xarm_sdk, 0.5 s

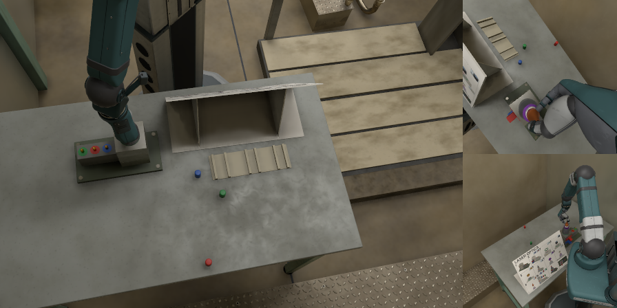R 183 -435 245, -54 28 -80, 71 -36 -60, 13, tips 14 26 124, 15 64 125, 6 44 64. Base. Camera 647 -678 1296, -18 32 -93, 75 65 8
arm.set_servo_cartesian([182.8, -435.4, 244.6, -142.9, -0.1, 62.9])
arm.set_gripper_position(114)
arm.move_thumb(14.3, 26.2, 124.1)
arm.move_index(15.1, 64.1, 125.0)
arm.move_middle(6.4, 44.1, 63.9)
base.move(0.0, 0.0, 0.0)

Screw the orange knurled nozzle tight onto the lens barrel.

arm.set_servo_cartesian([176.5, -437.0, 244.4, -143.0, 0.0, -0.7])
arm.set_gripper_position(1)
arm.move_thumb(18.0, 47.2, 118.1)
arm.move_index(18.1, 44.7, 118.4)
arm.move_middle(6.4, 45.0, 63.3)
